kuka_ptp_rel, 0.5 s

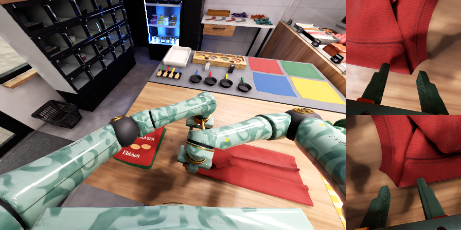R joints 73 27 -99 130 -154 109 85, 281 -73 850, 0 0 -100, -26 -97 0, 40. L joints 65 -12 -75 66 92 -116 -84, 437 -115 844, -1 0 -100, 24 97 -1, 41. Torso joints 322. Base. Head 0 52. Camera 148 0 1352, 62 0 -78, 0 -100 0

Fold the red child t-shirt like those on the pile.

R: PTP_REL {A1 0.16, A2 0.02, A3 -5.31, A4 -2.28, A5 -0.08, A6 -6.56, A7 3.28}
L: PTP_REL {A1 -2.19, A2 -0.26, A3 -0.79, A4 -2.41, A5 -3.81, A6 3.81, A7 -3.15}
